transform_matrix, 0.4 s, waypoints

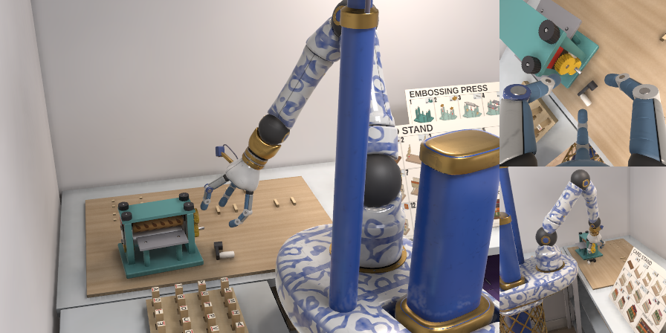R 449 151 125, 25 46 -85, -4 -87 -49, 76, tips 0 -46 147, 40 23 147, -40 23 147. Base. Camera -883 791 935, 80 -43 -43, -48 -88 -1
matrix: 0.969 -0.038 0.246 0.449 -0.152 -0.872 0.465 0.151 0.197 -0.487 -0.851 0.125; gripper: 0.076; thumb: 0.000 -0.046 0.147; index: 0.040 0.023 0.147; middle: -0.040 0.023 0.147
base: 0.000 0.000 0.000

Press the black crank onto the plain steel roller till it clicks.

matrix: 0.882 -0.411 0.231 0.440 -0.461 -0.855 0.238 0.148 0.100 -0.316 -0.944 0.126
